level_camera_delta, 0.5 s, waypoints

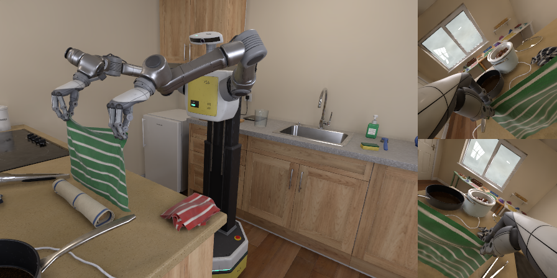R -529 205 922, -2 99 -16, -60 -14 -79, 0, tips 17 44 136, 25 54 136, 6 54 136, -11 51 132. L -257 205 714, -8 99 -11, 60 14 79, 0, tips 17 -43 136, 26 -54 136, 6 -53 136, -11 -52 132. Base. Camera 1400, 1 28 96, 100 -4 0

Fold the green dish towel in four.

R500500500t503521493i498491497m500494497r500500500 L500500500500500500501t502482494i497511496m500506497 B500500500
